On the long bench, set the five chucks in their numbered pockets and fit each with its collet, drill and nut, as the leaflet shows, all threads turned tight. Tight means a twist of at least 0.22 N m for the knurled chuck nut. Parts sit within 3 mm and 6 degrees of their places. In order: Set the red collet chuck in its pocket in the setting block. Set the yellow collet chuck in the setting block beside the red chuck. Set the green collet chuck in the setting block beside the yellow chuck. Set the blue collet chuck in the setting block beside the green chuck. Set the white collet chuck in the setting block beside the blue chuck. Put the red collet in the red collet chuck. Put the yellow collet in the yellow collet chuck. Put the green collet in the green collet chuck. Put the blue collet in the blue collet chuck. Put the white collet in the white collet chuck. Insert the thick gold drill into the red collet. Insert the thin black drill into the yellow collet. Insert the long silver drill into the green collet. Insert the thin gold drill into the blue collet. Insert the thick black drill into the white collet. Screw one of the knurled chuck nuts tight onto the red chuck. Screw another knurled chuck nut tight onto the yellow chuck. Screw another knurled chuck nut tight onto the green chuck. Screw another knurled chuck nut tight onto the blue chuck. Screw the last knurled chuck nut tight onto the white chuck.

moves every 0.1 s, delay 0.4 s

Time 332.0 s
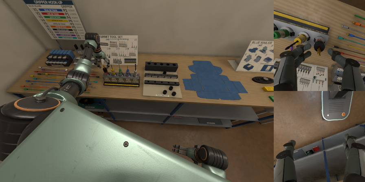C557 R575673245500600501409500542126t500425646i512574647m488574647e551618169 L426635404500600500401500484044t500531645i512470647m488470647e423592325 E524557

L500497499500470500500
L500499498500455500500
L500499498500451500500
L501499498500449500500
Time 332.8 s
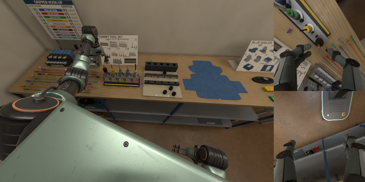C557 R575673245500600501409500542126t500425646i512574647m488574647e551618169 L426627404500600500431500428044t500531645i512470647m488470647e422589327 E524557

L520494497509494506500
L529492497512492506500
L539491496514490504500
L547490495514489501500
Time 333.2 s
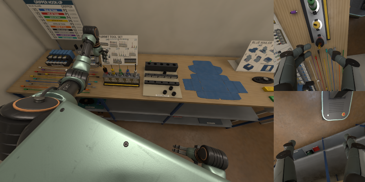C557 R575673245500600501409500542126t500425646i512574647m488574647e551618169 L428627403498600503471502404044t500531645i512470647m488470647e422590326 E524557

L551491493513489497500
L551492492511490495500
L550493490509490493500
L544493490507491492500
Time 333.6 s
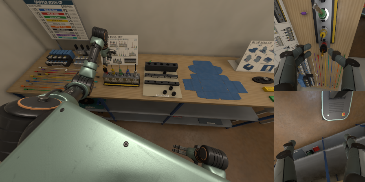C557 R575673245500600501409500542126t500425646i512574647m488574647e551618169 L441624403489597520483518403044t500531645i512470647m488470647e427598322 E524557

L536494491505493493500
L525496493503495495500
L517497495502497496500
L509498497
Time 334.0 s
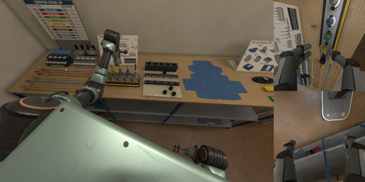C557 R575673245500600501409500542126t500425646i512574647m488574647e550618169 L462621400493594533500533406044t500531645i512470647m488470647e439606318 E524557

hold
hold
hold
hold
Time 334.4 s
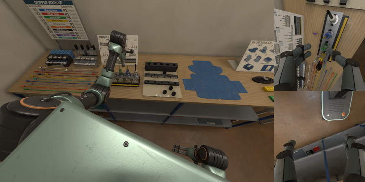C557 R575673245500600501409500542126t500425646i512574647m488574647e550618169 L472619398497593537508537407044t500531645i512470647m488470647e447609316 E524557

hold
L499499499
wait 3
B501496495
B502483481
B504467464
L507497497 B505456453
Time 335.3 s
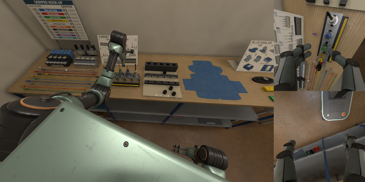C557 R575673245500600501409500542126t500425646i512574647m488574647e551618169 L472619398497593537508537407044t500531645i512470647m488470647e447609316 E524557

L511495496501499501500 B505456452
B504464460
B502480477
L487501500
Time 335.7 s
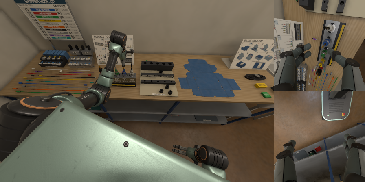C557 R577672245501600500409501542126t500425646i512574647m488574647e555618168 L474620398498593536509536407044t500531645i512470647m488470647e452609315 E524557

hold
hold
hold
hold
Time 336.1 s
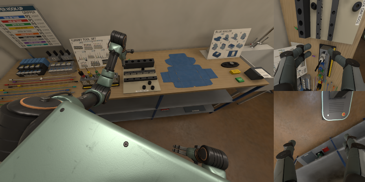C557 R573674246499600501409499542126t500425646i512574647m488574647e545618170 L471618398496593537509537408044t500531645i512470647m488470647e442609317 E524557

hold
hold
hold
hold
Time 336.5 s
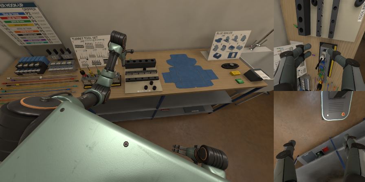C557 R576672245501600501409501542126t500425646i512574647m488574647e553618169 L473620398498593537509537407044t500531645i512470647m488470647e450609315 E524557

hold
L506504497499498500500
L514509494498495499500
L523519489495491498500
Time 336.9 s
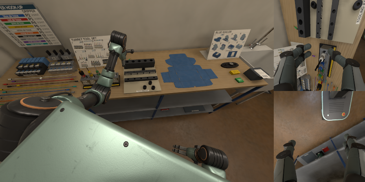C557 R575673245500600501409500542126t500425646i512574647m488574647e550618169 L472619398497593537509537408044t500531645i512470647m488470647e446609316 E524557

L529528486493488497500
L534534484492486497500
L535534484493486497500
L537535483492485496500
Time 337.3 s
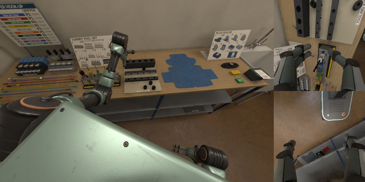C557 R575673245500600501409500542126t500425646i512574647m488574647e551618169 L475622397497593535512536407044t500531645i512470647m488470647e450609315 E524557

L536535483492485496500
L535534483492486496500
L536535483492485496500
L534533484493486497500
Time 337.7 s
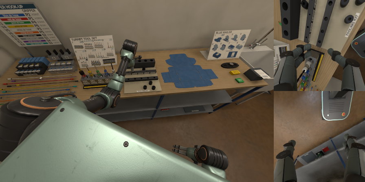C557 R575673245500600501409500542126t500425646i512574647m488574647e550618169 L488635391495597524531525408044t500531645i512470647m488470647e462611311 E524557

L532532485493487497500
L527528487494488497500
L521520490495491497500
L514514493497494498500
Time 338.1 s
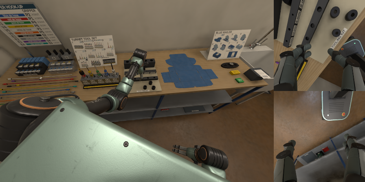C557 R575673245500600501409500542126t500425646i512574647m488574647e550618169 L503650384496599511552512415044t500531645i512470647m488470647e472610308 E524557

L509508495498496498500
L503503497
hold
hold
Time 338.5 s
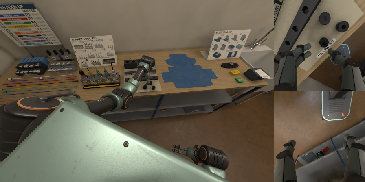C557 R575673245500600501409500542126t500425646i512574647m488574647e550618169 L515663379499600502566502425044t500531645i512470647m488470647e478607308 E524557

hold
hold
hold
hold
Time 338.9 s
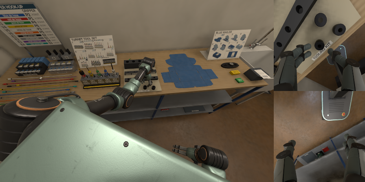C557 R575673245500600501409500542126t500425646i512574647m488574647e550618169 L518665378500600500568500427044t500531645i512470647m488470647e479606308 E524557

L499506499
L499513499
L499519499
L499519500501500500500
L499515500
L500509499
L500503499
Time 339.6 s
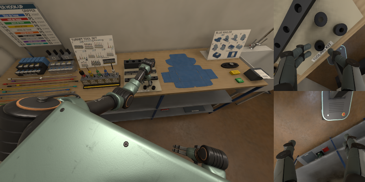C557 R575673245500600501409500542126t500425646i512574647m488574647e550618169 L518668378500600500568500427044t500531645i512470647m488470647e479606309 E524557

hold
L499499499
hold
hold
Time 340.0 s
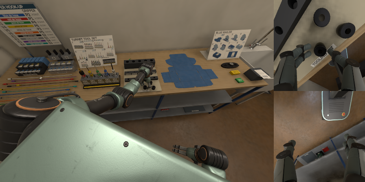C557 R575673245500600501409500542126t500425646i512574647m488574647e550618169 L518675378500600500568500427044t500531645i512470647m488470647e479606309 E524557

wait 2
Lt500495500i500505500m500505500
hold
Lt500495500i500505500m500505500
Lt500499500i500505500m500505500
Lt500501500i500505500m500505500
Li500505500m500505500
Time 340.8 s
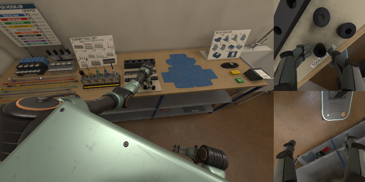C557 R575673245500600501409500542126t500425646i512574647m488574647e550618169 L518675378500600500568500427042t500530645i512471647m488471647e479606309 E524557

Li500505500m500506500
Li500505500m500500499
Lt500496499i500503499m500504499
Lt500485496i500509496m500510496
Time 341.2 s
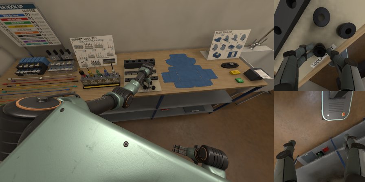C557 R575673245500600501409500542126t500425646i512574647m488574647e550618169 L518675378500600500568500427032t500527645i512478647m488478647e479606309 E524557

Lt500480494i500513495m500515495
Lt500482494
L499495499t500482494i500513495
L499488499
L499483499m500515495
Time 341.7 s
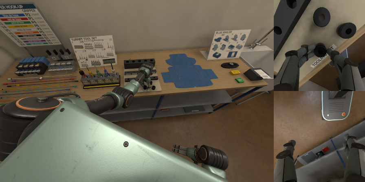C557 R575673245500600501409500542126t500425646i512574647m488574647e550618169 L518675378500600500568500427029t500527645i512482646m488481646e479606309 E524557

L499483499
L499486499t500480493i500515495m500516495
L499490500t500477492i500517494m500518494
L496494500500499500500t500475490i500518493m500520492
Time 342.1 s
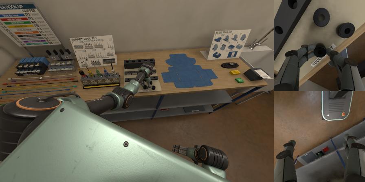C557 R575673245500600501409500542126t500425646i512574647m488574647e550618169 L518673378500600500568500427027t500526645i512482646m488481646e479606308 E524557

L493495500500498500500
L485493500500495500500
L474488502500491500500
L461485503500487500500
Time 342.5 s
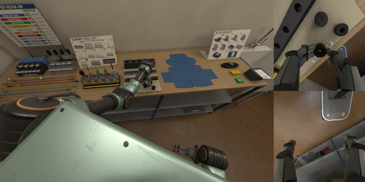C557 R575673245500600501409500542126t500425646i512574647m488574647e550618169 L518668378500600500568500427027t500526645i512482646m488481647e479606308 E524557

L452482504500484500500
L448480504500483500500
L446479505500482500500
L446479505499482500500
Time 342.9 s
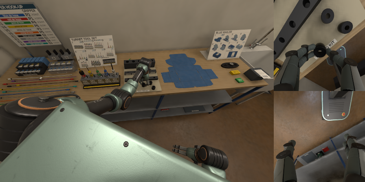C557 R575673245500600501409500542126t500425646i512574647m488574647e550618169 L512665378500600500573500432026t500525645i512482646m488481647e475609307 E524557

L447480504499482500500
L446479504500482500500
L446479504500482500500
L448479505500482500500
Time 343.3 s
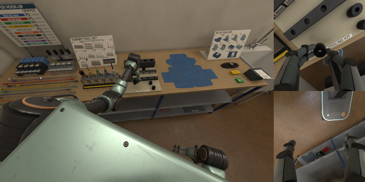C557 R575673245500600501409500542126t500425646i512574647m488574647e551618169 L491657381500600501588500452026t500525645i512482646m488481647e461614308 E524557

L448480504499482500500
L448479504499482500500
L446478504500482501500
L448479504500482500500
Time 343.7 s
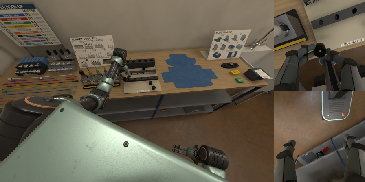C557 R575673245500600501409500542126t500425646i512574647m488574647e551618169 L469649383500600501597500477026t500525645i512482646m488481647e442613311 E524557

L448479504500482500500
L447479504500482500500
L447479504500482500500
L449479504500483500500
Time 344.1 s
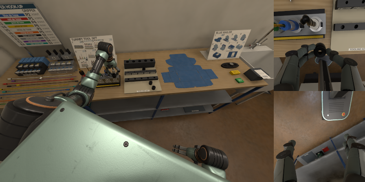C557 R575673245500600501409500542126t500425646i512574647m488574647e551618169 L447641385500600500600500503026t500525645i512482646m488481647e423607313 E524557

L450479504500483501500
L454480503500484501500
L461483502500486500500
L470487502501490500500
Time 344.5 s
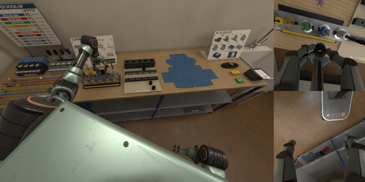C557 R575673245500600501409500542126t500425646i512574647m488574647e551618169 L424632387500600500596500529026t500525645i512482646m488481647e406596313 E524557

L480491501501493500500
L488493500500496501500
L491495501500497501500
L494496502
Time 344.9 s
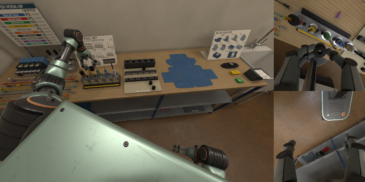C557 R576673245500600501409500542126t500425646i512574647m488574647e551618169 L405625389500600500586500550026t500525645i512482646m488481647e397586313 E524557

L495497503500499500500
L495498506
L493498510
L494498511
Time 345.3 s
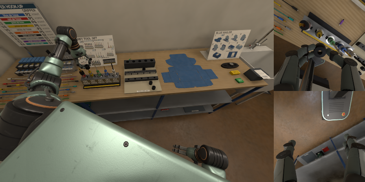C557 R576673246500600501409500542126t500425646i512574647m488574647e551618169 L398623390500600500582500557026t500525645i512482646m488481647e395583313 E524557

L496498508
L497498505
hold
hold
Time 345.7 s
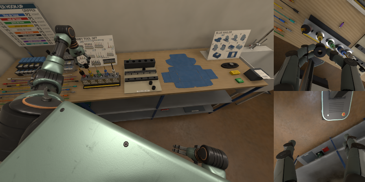C557 R576673245500600501409500542126t500425646i512574647m488574647e551618169 L395622394500600500582500558026t500525645i512482646m488481647e398582317 E524557

hold
hold
hold
L503498498
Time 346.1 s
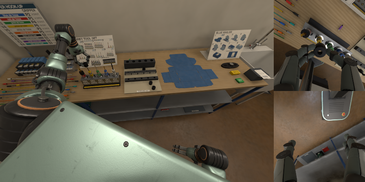C557 R575673245500600501409500542126t500425646i512574647m488574647e551618169 L394622397500600500582500558026t500525645i512482646m488481647e401582319 E524557

hold
hold
hold
L499498497
L498498497500499500500
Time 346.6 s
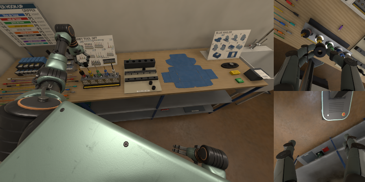C557 R576673245500600501409500542126t500425646i512574647m488574647e551618169 L394622397500600500582500558026t500525645i512482646m488481647e401582319 E524557

hold
L500498498
hold
hold
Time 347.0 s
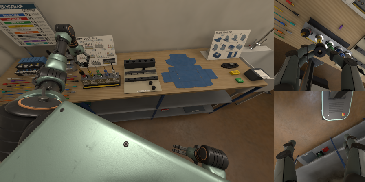C557 R575673245500600501409500542126t500425646i512574647m488574647e551618169 L394622396500600500582500558026t500525645i512482646m488481647e401582319 E524557

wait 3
L500506499501500500500
L500516499
L500527499
L501534499
L501534499
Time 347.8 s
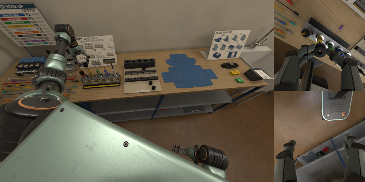C557 R576673245500600501409500542126t500425646i512574647m488574647e551618169 L394622396500600500581500558026t500525645i512482646m488481647e401582319 E524557

L501526498
L501516498
L501509498
hold
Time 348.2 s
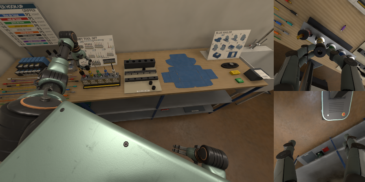C557 R576673245500600501409500542126t500425646i512574647m488574647e551618169 L393633396500600500581500558026t500525645i512482646m488481647e402585318 E524557

L500500499
hold
hold
L500499500500522500500
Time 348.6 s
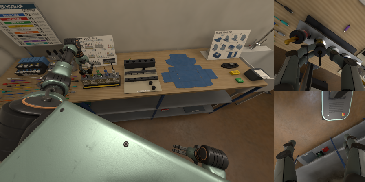C557 R576673245500600501409500542126t500425646i512574647m488574647e551618169 L394642396500600500581500558026t500525645i512482646m488481647e403588317 E524557

L500499500500543500500
L501499500501552500500
L501499500501554500500
L501499500500555500500
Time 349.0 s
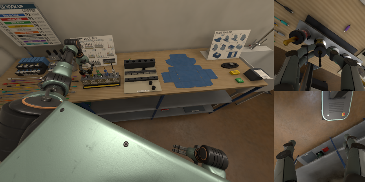C557 R575673245500600501409500542126t500425646i512574647m488574647e551618169 L393642396500600500581500558026t500525645i512482646m488481646e403588317 E524557

L501499500500554500500
L502499500500554500500
L502499500501553500500
L502499500501555500500
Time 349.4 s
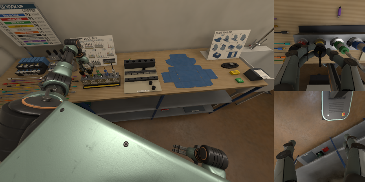C557 R575673246500600501409500542126t500425646i512574647m488574647e551618170 L394642397500600501600500494026t500525645i512483646m488481646e404588318 E524557

L502499500500555500500
L502499499500554500500
L502499499500554500500
L502499499501554500500
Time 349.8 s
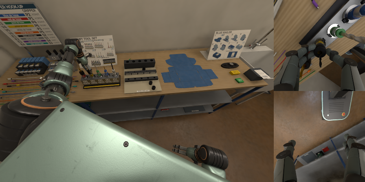C557 R575673246500600501409500542126t500425646i512574647m488574647e551618170 L394642397500600500567500426026t500525645i512483646m488481646e404588318 E524557

L502499499501554500500
L501499498501554501500
L501499498500553501500
L501499498500553500500
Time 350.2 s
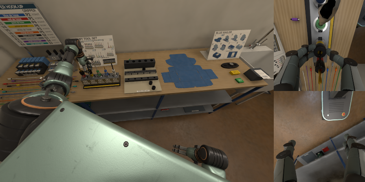C557 R575673246500600501409500542126t500425646i512574647m488574647e551618170 L394642397500600500496500400026t500525645i512483646m488481646e404588318 E524557

L501499498500553500500
L501499498500554500500
L501499498500553500500
L501499498501553500500
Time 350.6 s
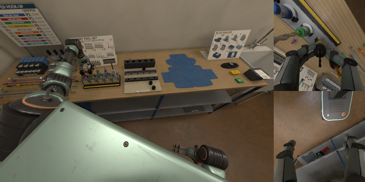C557 R576673246500600501409500542126t500425646i512574647m488574647e551618170 L395642397500600501426500432026t500525645i512483646m488481646e404588317 E524557

L500499498501554500500
L500499498500555501500
L500499498500554501500
L500499499500554501500
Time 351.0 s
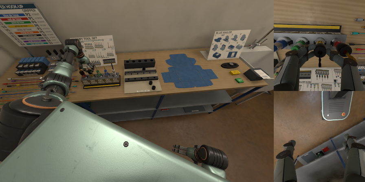C557 R576673246500600501409500542126t500425646i512574647m488574647e551618170 L395642396500600500400500502026t500525645i512483646m488481646e403588317 E524557

L500499499500549500500
L500499499500532500500
hold
hold
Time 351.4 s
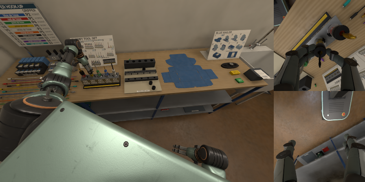C557 R576673246500600501409500542126t500425646i512574647m488574647e551618170 L394642396500600501431500572026t500525645i512483646m488481646e403588316 E524557

L501499499501500500500
hold
hold
hold
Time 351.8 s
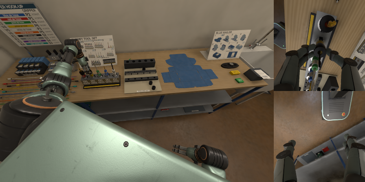C557 R576673246500600501409500542126t500425646i512574647m488574647e551618169 L394643396500600500472500596026t500525645i512483646m488481646e403588317 E524557

Lt500484494i500511496m500514495
Lt500496499i500503499m500503499
Lt500501500i500499500m500499500
L501499499500496500500t500502500i500498500m500498500
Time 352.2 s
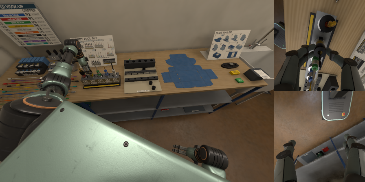C557 R576673246500600501409500542126t500425646i512574647m488574647e551618170 L394643396501600501472499596026t500525645i512483646m488481646e403588317 E524557

L502499499500478500500t500503500i500497500m500497500
L502499499500459500500t500503500i500497500m500497500
L501498499500449500500
L500498499500446500500t500499500
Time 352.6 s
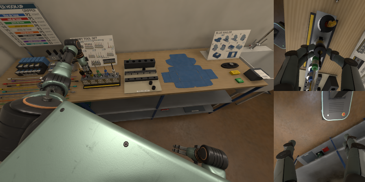C557 R576673246500600501409500542126t500425646i512574647m488574647e551618170 L394642396500600501471499596030t500527645i512481646m488479647e403588317 E524557

L500498499500446500500t500497500i500496500m500496500
L501499499500446500500t500498500i500495500
L501499499500445500500
L500498499500446499500
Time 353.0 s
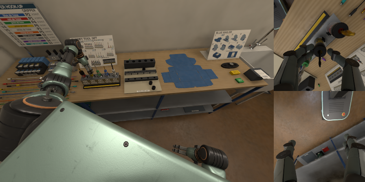C557 R575673245500600501409500542126t500425646i512574647m488574647e551618169 L394643396500600501422500563036t500530645i512478646m488476647e403588316 E524557

L500498499500447499500t500501500
L500498499500445500500
L501499499500446500500
L501499499500446500500
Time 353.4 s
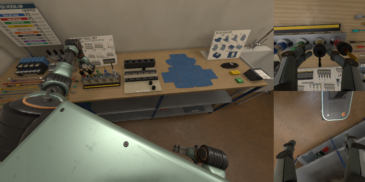C557 R575673245500600501409500542126t500425646i512574647m488574647e551618169 L394643396500600500400500490037t500528645i512473647m488473647e403588317 E524557

L501499498500445499500
L501498498500445499500
L500498499500445500500
L501498499500445500500
